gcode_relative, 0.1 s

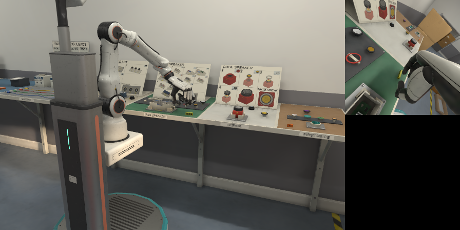R 491 -200 54, -3 -2 -100, 24 -97 2, 13, tips 25 42 154, 25 91 156, 9 62 105, -14 57 94, -31 55 85. Base. Camera -1007 -927 493, 84 45 -29, 47 -88 0

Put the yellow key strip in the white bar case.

G91 G1 X-2.2 Y-9.0 Z-1.3 A0.1 B-0.6 C0.5 S13.5
